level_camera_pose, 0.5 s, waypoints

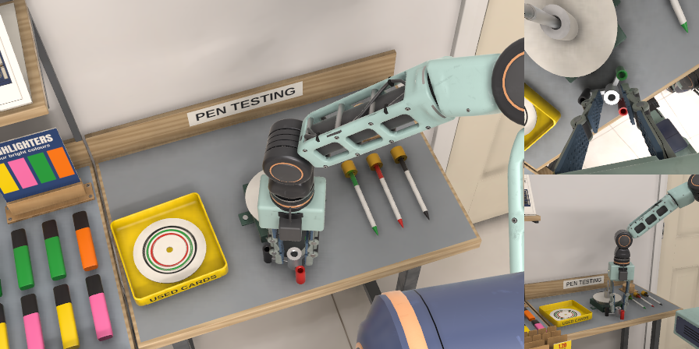R -10 1118 596, 0 100 0, 100 0 -9, 34. Base. Camera 1159, -5 83 56, 100 6 0
R497779399500600500600500491034 B500500500

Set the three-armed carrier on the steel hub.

R497779399500600500600500491014
